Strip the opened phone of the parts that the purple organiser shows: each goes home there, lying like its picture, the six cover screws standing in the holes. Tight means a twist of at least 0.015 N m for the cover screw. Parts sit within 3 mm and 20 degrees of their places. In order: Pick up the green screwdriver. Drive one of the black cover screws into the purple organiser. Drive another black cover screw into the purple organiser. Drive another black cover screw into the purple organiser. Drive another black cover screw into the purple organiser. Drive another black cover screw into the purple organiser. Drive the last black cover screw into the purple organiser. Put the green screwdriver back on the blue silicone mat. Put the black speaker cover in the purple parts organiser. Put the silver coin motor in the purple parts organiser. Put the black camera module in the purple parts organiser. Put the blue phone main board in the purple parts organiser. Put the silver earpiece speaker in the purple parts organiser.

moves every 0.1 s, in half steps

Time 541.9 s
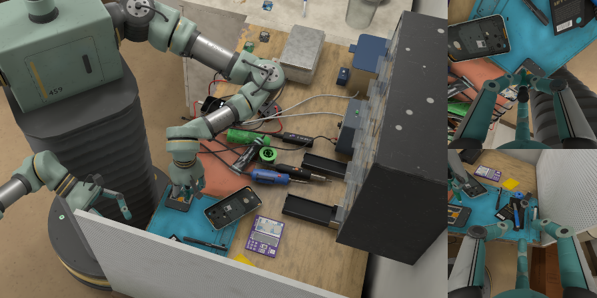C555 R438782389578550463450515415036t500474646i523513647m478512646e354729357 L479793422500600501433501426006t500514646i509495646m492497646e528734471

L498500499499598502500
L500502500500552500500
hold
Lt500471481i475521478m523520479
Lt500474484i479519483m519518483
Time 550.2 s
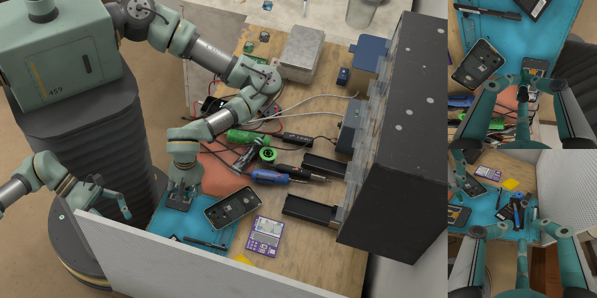C555 R438782389578550463450515415036t500474646i523513647m478512646e354729357 L479794421500600500408500461006t500514646i510495647m492497646e527739472

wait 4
L498498503
L498500503
L497502505
L498504503500492500500
L499504504500452500500
L499502504500406500500i477520480m521519481e503494499
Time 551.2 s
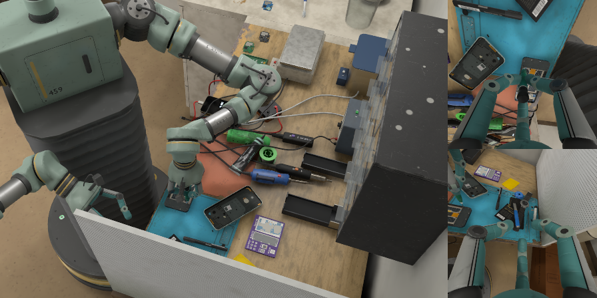C555 R438782389578550463450515415036t500474646i523513647m478512646e354729357 L479794421500600500411500455006t500514646i510495647m492496646e527739472

L498502506500370500500t500470479i474521476m525521477
L496502507500358500500t500467477i471523472m528522473
L495502508500354500500t500467476i469523470m529522471
L494502506500354500500
L494502506500352500500e501484491
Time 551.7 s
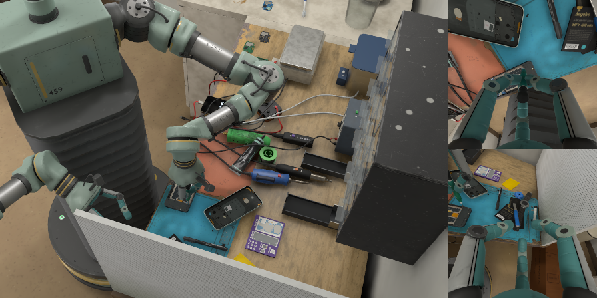C555 R438782389578550463450515415036t500474646i523513647m478512646e354729357 L479794422500600500488500401006t500514646i510495647m492496646e529734472

L492502505500352500500e501488491
L492502505500352500500
L492502502500352500500
L493502500500352500500
L494502498500354500500
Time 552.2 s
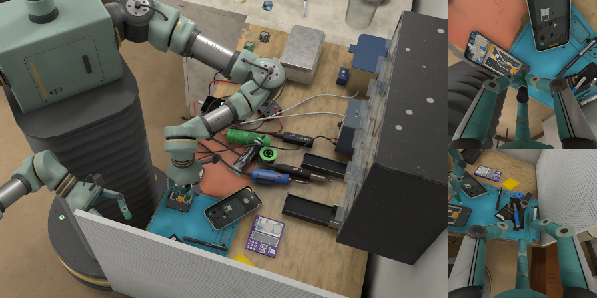C555 R438782389578550463450515415036t500474646i523513647m478512646e354729357 L478794422501600500581499442006t500514646i510495647m492496646e529730470

L494502498500354500500
L494502498499352502500e498492492
L495502497499352502500
L498502496499352502500
L498502496500352500500
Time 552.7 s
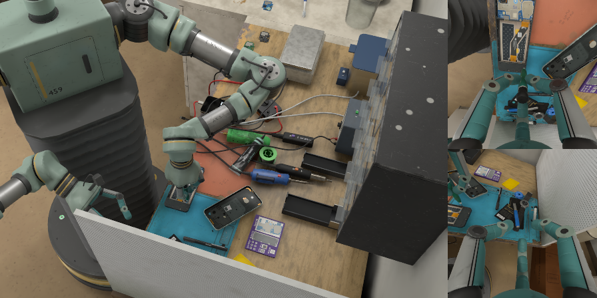C555 R438782389578550463450515415036t500474646i523513647m478512646e354729357 L477794421500600500590500543006t500514646i510495647m492496646e529727468

L499502497500352500500
L499502497500352500500
L502502497499354502500
L504502498500354500500
L504502498500352500500e503492499
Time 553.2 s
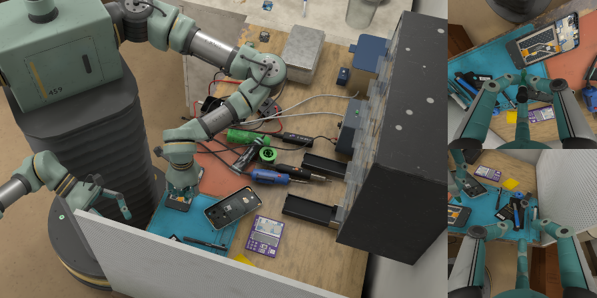C555 R438782389578550463450515415036t500474646i523513647m478512646e354729357 L478794420500600500506500600006t500514646i510495647m492496646e529722466

L504502501500352500500
L503502502500352500500
L505502503498352499500
L504502505498360499500
L502496504498400499500
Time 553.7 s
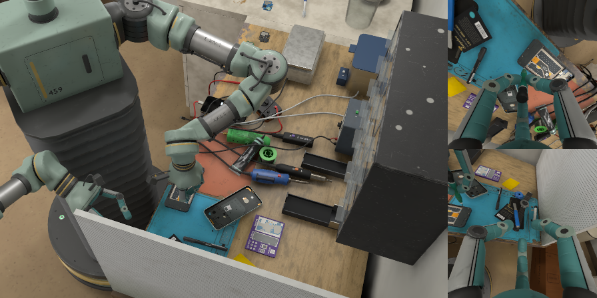C555 R438782389578550463450515415036t500474646i523513647m478512646e354729357 L479794420500600500422500562006t500514646i510495647m492496646e530719465

L499492504500446500500
L499492502
Lt500472482i475521478m523520479
Lt500475484i479519482m519519483
hold
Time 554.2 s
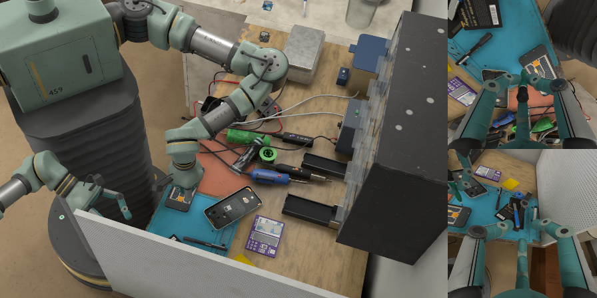C555 R438782389578550463450515415036t500474646i523513647m478512646e354729357 L479794421500600500405500533006t500514646i510495647m492496646e530717465

hold
L497494501500548500500t500472482
L494494501500594500500
L494494501500634500500e498524503
L492496502500644500500t500470481i475520478m523520479
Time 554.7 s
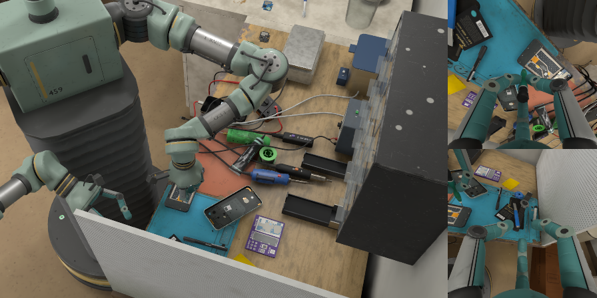C555 R438782389578550463450515415036t500474646i523513647m478512646e354729357 L479793420500600500420500560007t500514646i510495647m492497646e530718465

L493498503500646500500t500468478i472522474m526521475
L493498503500646500500t500466476i469523470m529522471
L495498504500646500500
L495498504500646500500
L496498507500646500500t500467477
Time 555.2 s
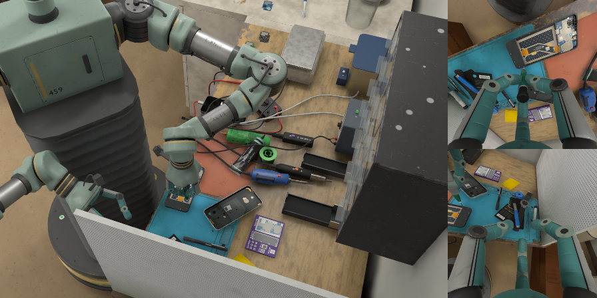C555 R438782389578550463450515415036t500474646i523513647m478512646e354729357 L478793421500600500514500599006t500514646i510495647m492497646e530723466

L496496507500646500500e497522505
L497498508500646500500e497524508
L498498506500646500500e496526507
L500498507500646500500
L500496507501646498500
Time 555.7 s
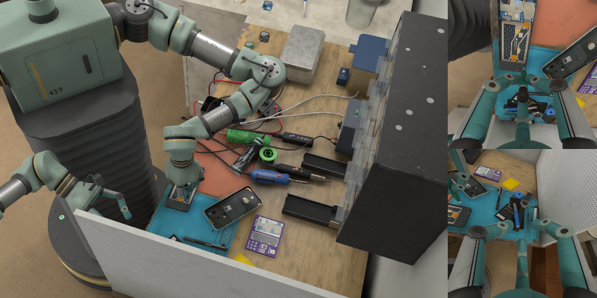C555 R438782389578550463450515415036t500474646i523513647m478512646e354729357 L477793422500600500597500525006t500514646i510495647m492497646e529727468

L501496506500646500500
L502498504500646500500e498524511
L502498504500646500500
L502498504500646500500
L503498502500646500500
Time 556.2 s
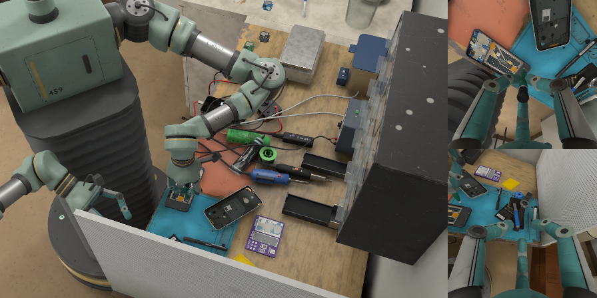C555 R438782389578550463450515415036t500474646i523513647m478512646e354729357 L478793423500600500576500435006t500514646i510495647m492497646e529731470

L504498501500646500500e495526508
L504498501500646500500
L503496499500646500500
L502496497500646500500
L502496497498646499500
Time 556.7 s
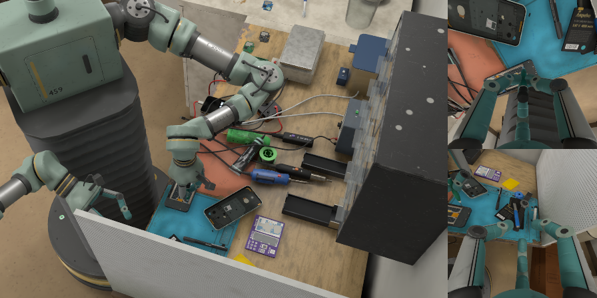C555 R438782389578550463450515415036t500474646i523513647m478512646e354729357 L479793422500600500470500405006t500514646i510495647m492497646e528736472

L501498496500646500500e489532502
L499498497500638500500
L498500499500598500500
L498502499500552500500
hold
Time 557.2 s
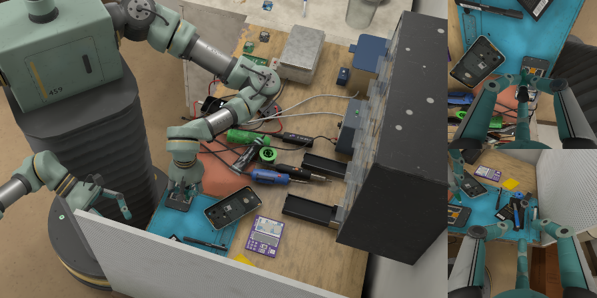C555 R438782389578550463450515415036t500474646i523513647m478512646e354729357 L479793422500600500409500458006t500514646i510495647m492497646e526741473

Lt500471482i475521478m523520479
L499498502t500474484i479519482m519518483
hold
Lt500473483
Lt500471482
hold
hold
Lt500472483
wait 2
L500498500
L500500500
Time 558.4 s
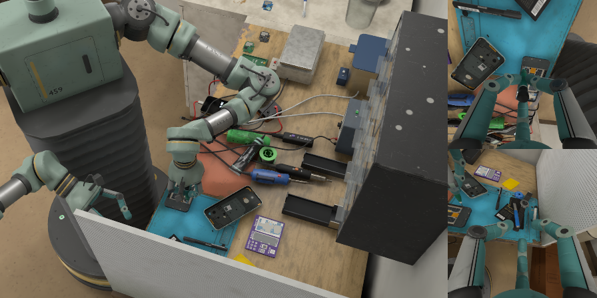C555 R438782389578550463450515415036t500474646i523513647m478512646e354729357 L479794421500600501408500461007t500514646i510495647m492497646e526741473

L500502500
L499504502498494499500
L498504503498458499500
L497502505500412500500t500471481i477519480m521519481
L497502508500374500500t500469478i473521476m524520477
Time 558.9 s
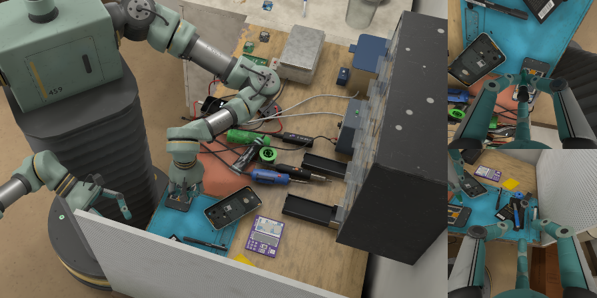C555 R438782389578550463450515415036t500474646i523513647m478512646e354729357 L479794421500600500417500444006t500514646i510496647m492497646e527741473

L497502508500358500500t500466476i470522472m527522474
L496502507500352500500i469523470m529522471e505484496
L493502507500352500500t500467477m529522472e503486495
L491502506500352500500e505488496
L492502505500352500500
